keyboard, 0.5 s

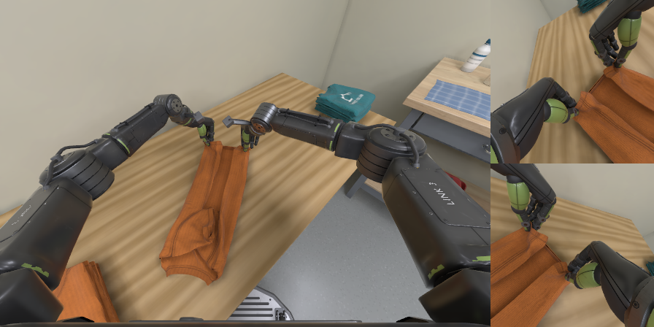R -2 527 522, -13 99 -9, -18 6 98, 0, tips 14 37 125, 19 53 126, 4 52 126, -13 47 122, -27 49 109. L -140 529 550, 10 98 -15, -55 -7 -84, 0, tips 14 -41 125, 19 -51 126, 3 -50 126, -13 -47 122, -27 -49 110. Base. Head 0 50. Camera 590, 0 77 64, 100 0 0

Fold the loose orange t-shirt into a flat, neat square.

R> a2 r21 s10 i3 e2 j1 L> a3 r21 s10 i2 l2
